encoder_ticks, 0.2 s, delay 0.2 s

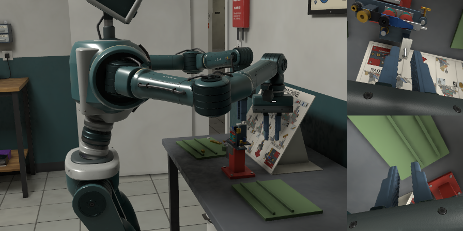R joints 83 56 -76 100 -93 100 -28, 469 -287 1039, 0 -1 -100, -95 32 0, 18. L joints 87 7 -81 81 -95 98 74, 468 -30 1040, 1 0 -100, -2 100 0, 18. Torso joints 445. Base. Camera -25 -1442 1379, 17 96 -22, 98 -18 -3
2991,2680,1187,3182,989,3181,1727,18,3041,2129,1126,2966,971,3164,2889,18,445,0,0,2048

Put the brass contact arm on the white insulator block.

3006,2680,1177,3180,998,3182,1727,18,3083,2260,1109,3072,1027,3158,2720,18,440,0,0,2048
